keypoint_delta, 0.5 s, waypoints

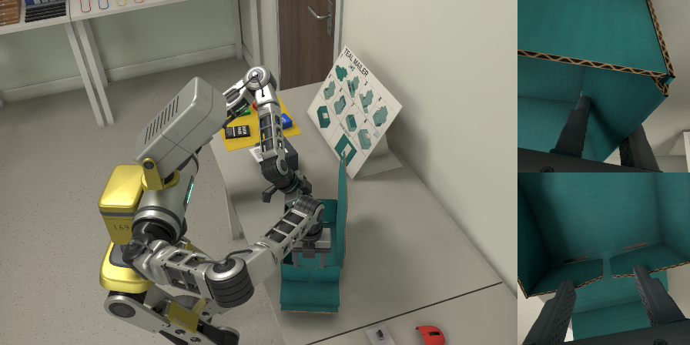R 70 1106 843, 1 100 0, 100 -1 -9, 59. L 99 1135 1076, 54 84 4, 8 -10 99, 27. Base. Camera 1187, -4 67 74, 100 6 0

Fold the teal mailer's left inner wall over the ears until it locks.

R499514500493499499502500499 L502508522496506452499494485 B500500500
